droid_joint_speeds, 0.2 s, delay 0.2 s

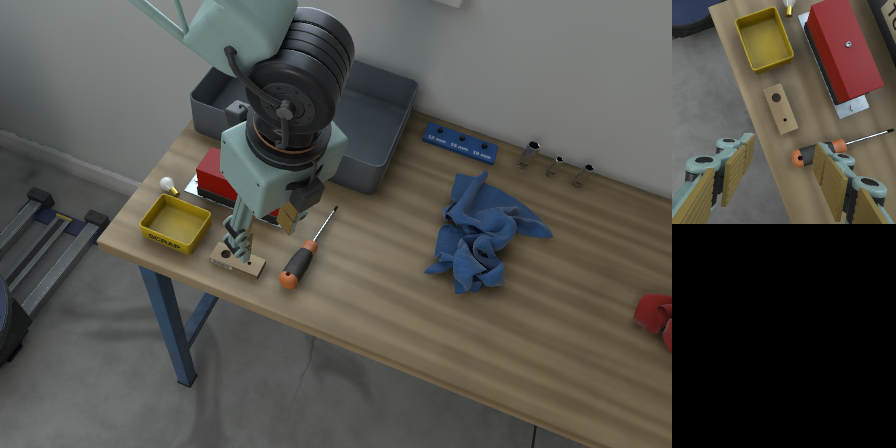R joints -12 51 77 7 59 36, 898 222 162, -13 8 -99, 47 88 1, 70. Torso joints 166. Camera 1084 -180 825, -12 57 -81, 92 37 12

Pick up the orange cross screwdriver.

[0.38, 0.23, 0.09, 1.29, 0.13, 0.15, 0.60, 0.000]
